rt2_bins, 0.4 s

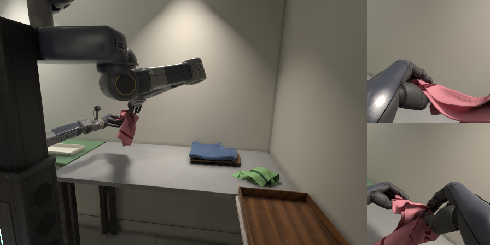R 549 -45 1066, 38 36 -85, 84 25 48, 0, tips 14 45 121, 18 60 125, 5 59 126, -13 53 121, -28 55 110. L 612 35 999, 57 -77 -28, -82 -50 -27, 0, tips 19 -48 120, 22 -60 126, 4 -48 123, -13 -49 122, -27 -51 110. Base. Camera -549 -515 1259, 97 14 -21, 15 -99 2

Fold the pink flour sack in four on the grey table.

0 118 127 134 128 116 128 255 128 128 128 128 128 128 128 128 128 128 128 128 128 128 128 128 131 155 145 106 112 255 128 128 128 128 128 128 128 128 128 128 128 128 128 128 128 128 128 128
